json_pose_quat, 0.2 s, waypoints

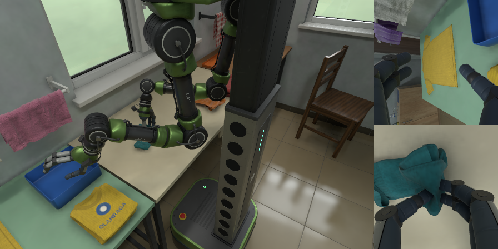R 400 58 211, 3 -13 -99, 23 -96 14, 5, tips 0 -11 142, 12 10 145, -12 11 145. L 334 562 387, 57 69 -44, -14 -45 -88, 70, tips 0 44 146, 12 -44 147, -12 -43 147. Base. Camera -326 715 979, 46 -64 -62, -82 -57 -3
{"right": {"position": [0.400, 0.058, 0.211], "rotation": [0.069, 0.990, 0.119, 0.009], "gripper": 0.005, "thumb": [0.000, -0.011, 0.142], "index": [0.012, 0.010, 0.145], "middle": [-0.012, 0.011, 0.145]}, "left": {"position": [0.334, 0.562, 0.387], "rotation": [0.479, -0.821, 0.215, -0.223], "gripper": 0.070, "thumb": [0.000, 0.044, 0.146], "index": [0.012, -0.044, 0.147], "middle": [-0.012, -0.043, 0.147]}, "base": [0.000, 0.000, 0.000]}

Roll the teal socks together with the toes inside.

{"right": {"position": [0.397, 0.068, 0.213], "rotation": [0.137, 0.983, 0.118, 0.015], "gripper": 0.000, "thumb": [0.000, 0.007, 0.132], "index": [0.012, -0.006, 0.138], "middle": [-0.012, -0.005, 0.138]}, "left": {"position": [0.334, 0.561, 0.387], "thumb": [0.000, 0.044, 0.145], "middle": [-0.012, -0.044, 0.147]}}
